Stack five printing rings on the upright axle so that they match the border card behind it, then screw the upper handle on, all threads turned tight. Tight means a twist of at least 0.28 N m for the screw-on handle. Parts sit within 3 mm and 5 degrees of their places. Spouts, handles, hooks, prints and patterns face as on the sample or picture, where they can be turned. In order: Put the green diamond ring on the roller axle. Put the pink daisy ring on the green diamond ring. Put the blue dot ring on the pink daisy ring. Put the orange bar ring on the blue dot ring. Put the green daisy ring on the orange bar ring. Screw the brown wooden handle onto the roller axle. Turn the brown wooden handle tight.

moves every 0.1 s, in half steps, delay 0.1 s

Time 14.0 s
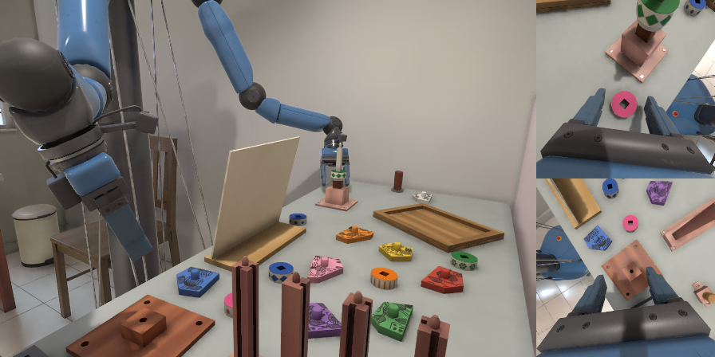C513 R456548359530593521557500418070e413497423 L563577540498582443400500503069e490500564

L498512501
hold
L500500500
hold
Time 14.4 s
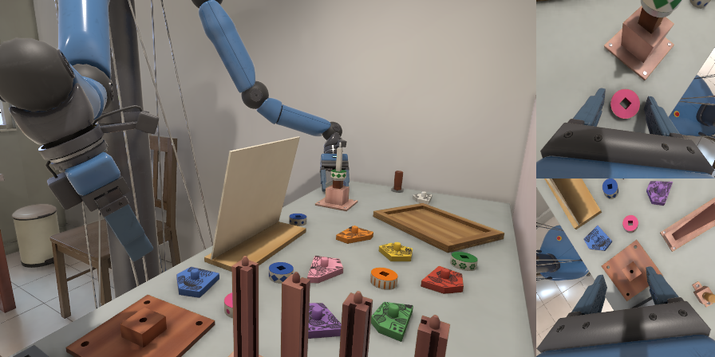C513 R456548360530593521557500418070e413497423 L562581540498582443400500503069e491499564

hold
L500500500500500500460
L500500500500500500460
L500500500500500500460
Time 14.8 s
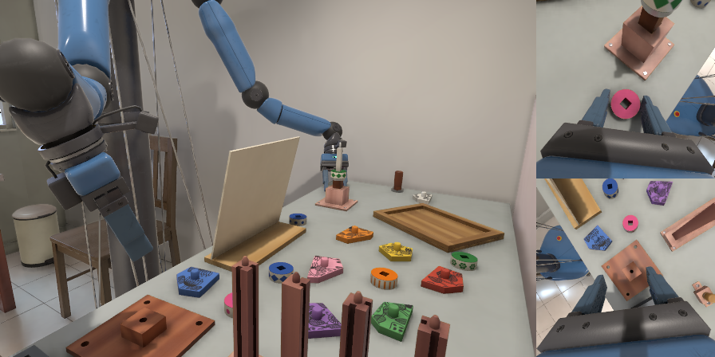C513 R456548359530593521557500418070e413497423 L563581540498582443400500503047e491499564

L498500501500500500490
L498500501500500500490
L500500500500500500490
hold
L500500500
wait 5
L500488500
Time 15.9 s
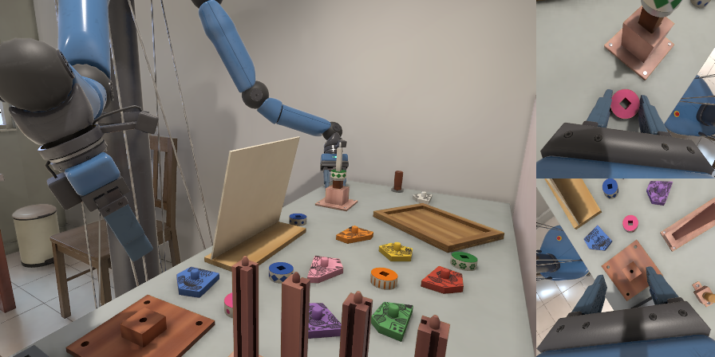C513 R456548359530593521557500418070e413497423 L563581540498582443400500503046e491499564

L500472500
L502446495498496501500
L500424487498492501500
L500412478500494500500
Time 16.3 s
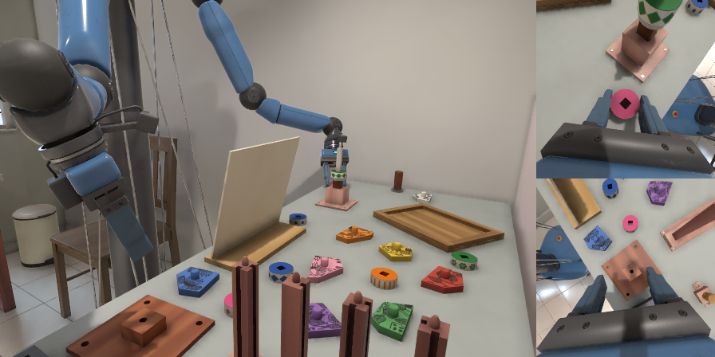C513 R456548360530593521557500418070e413497423 L563575539499582443400500502047e488501564

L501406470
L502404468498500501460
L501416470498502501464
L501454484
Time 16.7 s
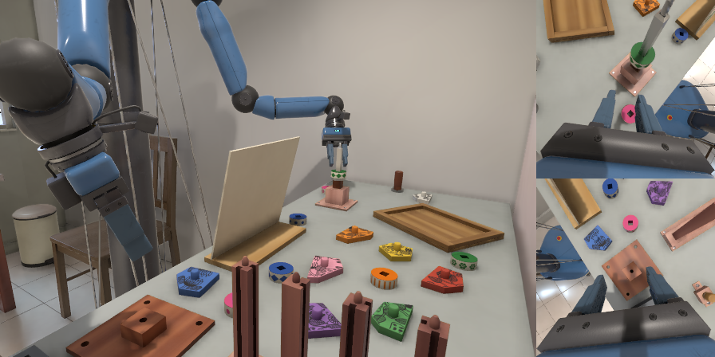C513 R456548359530593521557500418070e413497423 L563554533501582443400500499036e483503562

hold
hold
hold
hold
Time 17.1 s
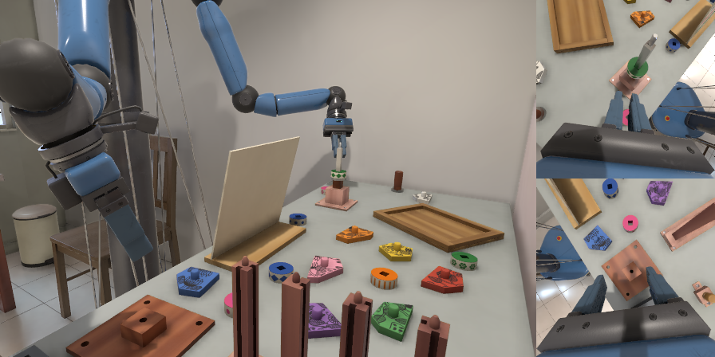C513 R456548359530593521557500418070e413497423 L563549531500582442400500500008e483503561

hold
L495510503500500500540
L491524509500502500540
L484544517500506500540
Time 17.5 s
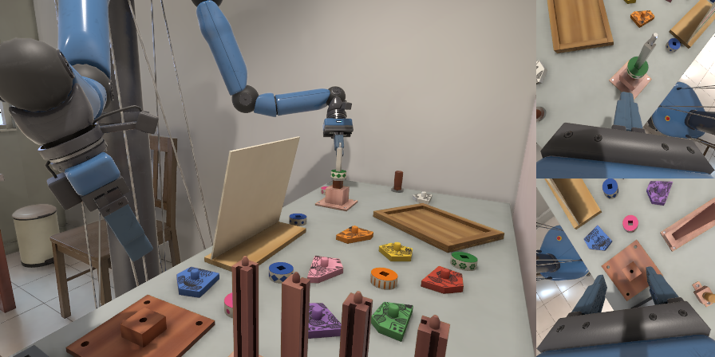C513 R456548359530593521557500418070e413497423 L563550532500582442400500500000e483503561

L478560524500506500540
L476570527500506500540
L476568527502508499540
L480550519502506499540
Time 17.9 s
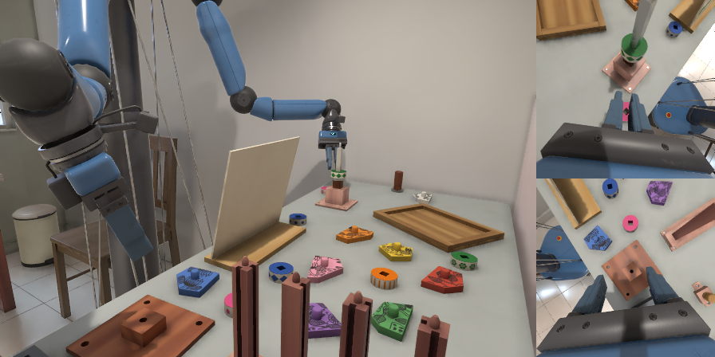C513 R456548359530593521557500418070e413497423 L558562536497582442400500504022e481504562

L488530512500502500533
L495514504
L498504501
hold
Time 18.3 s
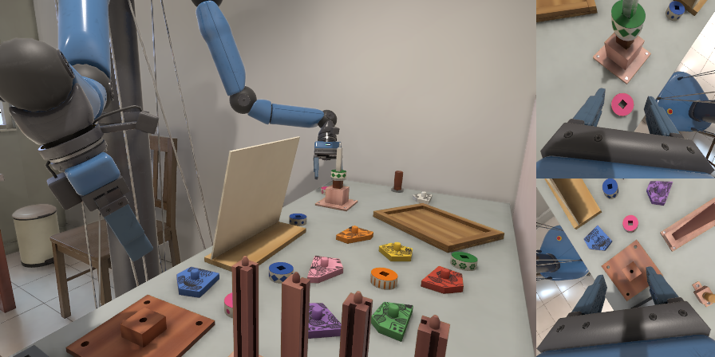C513 R456548359530593521557500418070e413497423 L555570539496582442400500507069e481504563

hold
hold
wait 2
L501510502500502500500
L501522502
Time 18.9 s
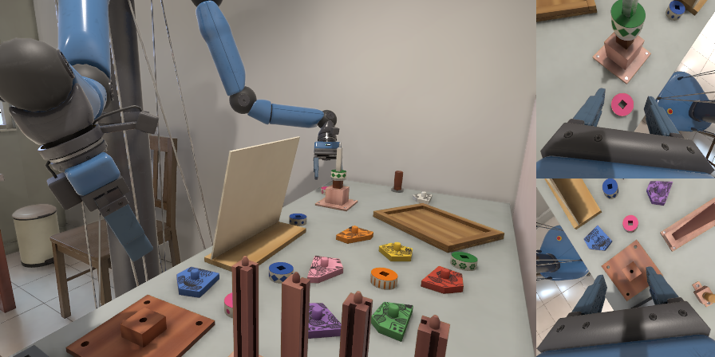C513 R456548359530593521557500418070e413497423 L555570539496582443400500507069e480504563

L503534501
L503542501502500499491
L501538502
L498526501
